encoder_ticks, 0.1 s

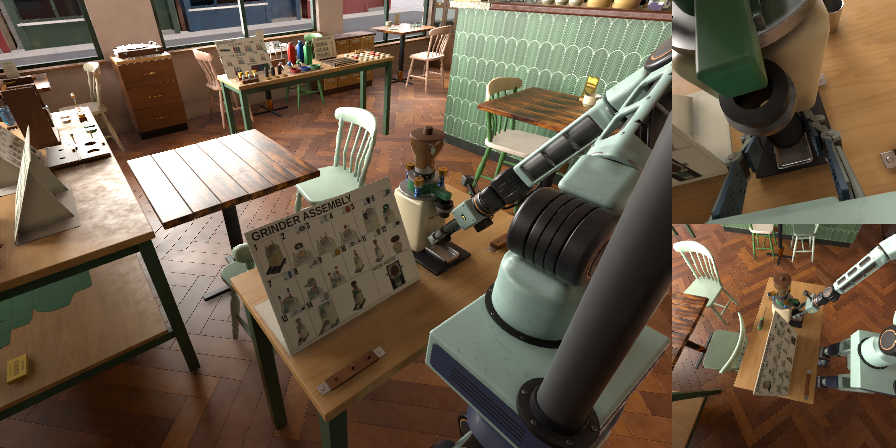R joints 90 57 44 130 16 -14 -82, 417 -260 85, 58 0 -82, -1 -100 0, 56. Torso joints 425. Base. Camera -136 486 734, 68 -46 -57, -58 -82 -3
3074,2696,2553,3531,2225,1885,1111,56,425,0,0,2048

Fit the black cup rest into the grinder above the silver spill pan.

3065,2697,2553,3527,2228,1882,1114,46,425,0,0,2048
